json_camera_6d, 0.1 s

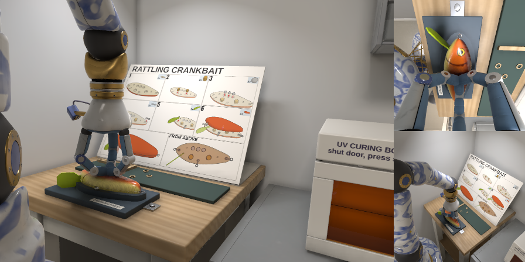R -169 86 558, -4 98 18, 83 -7 55, 0, tips 0 -7 131, 6 2 131, -5 2 131. Camera 229, 4 -98 -18
{"arm": {"position": [-0.169, 0.086, 0.558], "rotation": [-0.550, -0.165, 0.818, 0.834, -0.068, 0.547], "gripper": 0.000, "thumb": [0.000, -0.007, 0.131], "index": [0.006, 0.002, 0.131], "middle": [-0.005, 0.002, 0.131]}}

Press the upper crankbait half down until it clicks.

{"arm": {"position": [-0.170, 0.085, 0.556], "rotation": [-0.552, -0.157, 0.819, 0.833, -0.062, 0.550], "gripper": 0.000, "thumb": [0.000, -0.001, 0.128], "index": [-0.005, -0.003, 0.126], "middle": [0.005, -0.004, 0.125]}}
